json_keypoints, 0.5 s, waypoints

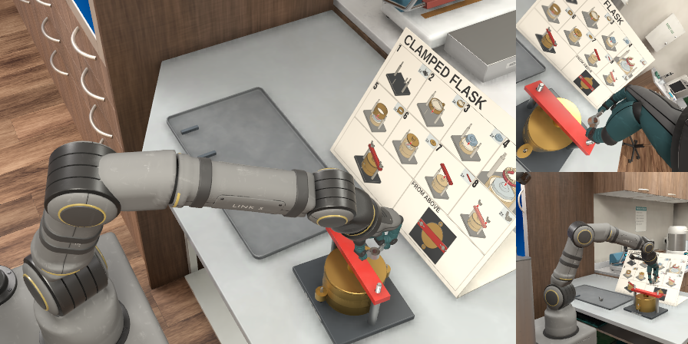R 500 -180 170, 0 1 -100, 100 1 0, 19, tips 13 17 104, 13 61 105, 5 38 53. Base. Camera 27 -698 1038, 32 62 -72, 89 -46 0
{"arm": {"points": [500.1, -180.4, 289.7, 480.5, -179.9, 169.7, 519.9, -179.6, 169.7], "thumb": [13.0, 17.5, 104.1], "index": [13.1, 61.1, 104.9], "middle": [5.3, 37.9, 52.7]}, "base": [0.0, 0.0, 0.000]}

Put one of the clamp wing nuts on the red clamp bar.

{"arm": {"points": [491.2, -213.1, 268.6, 479.7, -213.9, 148.6, 503.6, -213.7, 148.7], "thumb": [13.9, 27.8, 102.1], "index": [14.1, 51.1, 102.9]}}
